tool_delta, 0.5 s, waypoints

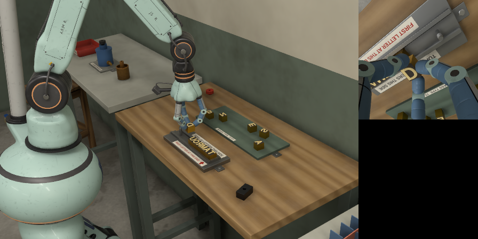R -23 675 1214, 0 100 0, 58 0 81, 15, tips 0 -22 146, 4 2 145, -18 11 146. Base. Camera 756, -4 48 88, 100 8 0

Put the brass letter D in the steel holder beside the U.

R504497514501501494486t500505498i497497499m506494497 B500500500
